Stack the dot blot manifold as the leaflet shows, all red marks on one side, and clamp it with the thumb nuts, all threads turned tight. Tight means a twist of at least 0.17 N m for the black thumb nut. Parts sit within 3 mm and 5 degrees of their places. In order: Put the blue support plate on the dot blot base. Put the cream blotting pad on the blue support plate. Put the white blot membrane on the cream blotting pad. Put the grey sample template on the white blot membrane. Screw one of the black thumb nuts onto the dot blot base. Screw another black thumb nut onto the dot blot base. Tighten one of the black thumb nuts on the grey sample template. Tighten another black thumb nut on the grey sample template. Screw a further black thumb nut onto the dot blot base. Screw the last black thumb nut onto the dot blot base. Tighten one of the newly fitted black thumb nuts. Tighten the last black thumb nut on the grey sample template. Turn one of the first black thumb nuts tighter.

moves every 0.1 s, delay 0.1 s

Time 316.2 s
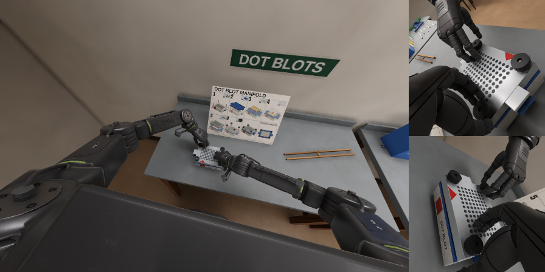C556 R519671322498600505446495584066t512500605i520579605m505578605r492534556l482533550e593606263 L493669350499600500406499534029t513481604i520440605m505440605r491466553l482467548e426594311

L499501501500452499500m500506500e467494490
L500500501500466499500t500496500i500505500m500506500
L500499501500482498500t500496500i499500500m500503500
L500500501500494499500m500500499
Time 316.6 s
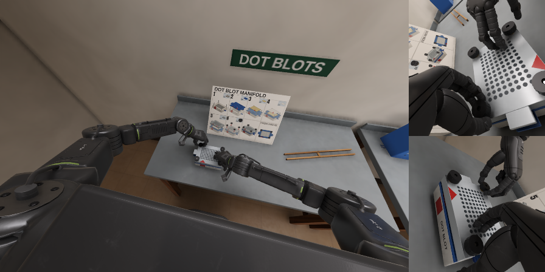C556 R519670322498600505446495584066t512500605i520578605m505578605r492534556l482533550e593606263 L493669350499600500401499485020t512478604i521445606m505445606r491466556l482467550e418592308

Rm502511502 Lt501494499i499504499m500504498l500500499
Lt502483494i499510497m500509496r500500498l501500498
L500501501500502500500t503474489i498515495m499514494
L500501501500509500500t504472488i498515495m499514494r500500498l501500498
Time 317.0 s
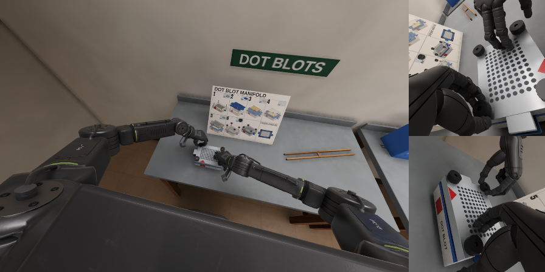C556 R519670322498600504446495584066t512500605i520578605m505578605r492534556l482533550e593606263 L493669350500600500402500482017t512476604i520446605m505447605r491466555l482467549e417592308

L500500501500517500500i498515495r500500498l501500498
L500500501500527500500r500500498
Rm502511503 L500500501499534500500r500500498l500500498
L500500500499538500500t501473488r500500498l500500498
